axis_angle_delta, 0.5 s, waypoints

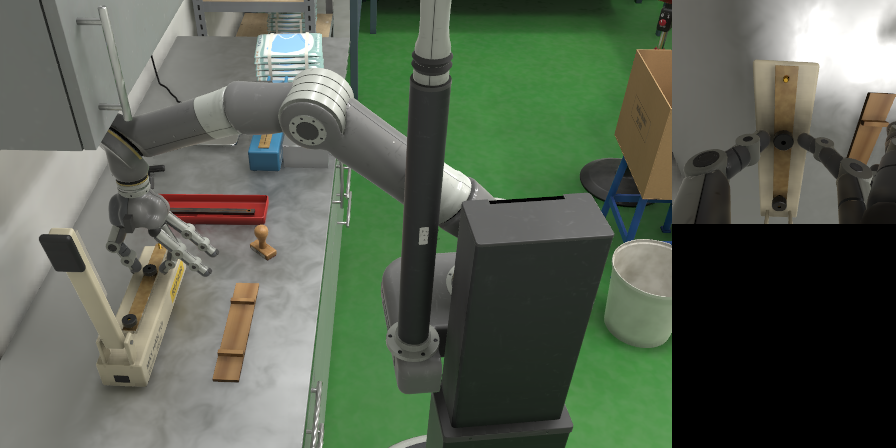R 243 642 1003, -8 1 -100, -15 -99 0, 35, tips 0 -30 176, 30 125 157, 0 28 178, -30 123 159. Base. Camera -863 333 1980, 77 -5 -63, -8 -100 -2

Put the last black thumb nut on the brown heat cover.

position: -0.3 -0.1 -0.1; rotation: -0.37 0.82 0.44 0.1; gripper: 2.3; thumb: 0.0 0.7 0.0; index: 0.0 0.0 0.0; middle: 0.0 -0.8 0.0; ring: 0.0 0.2 -0.2
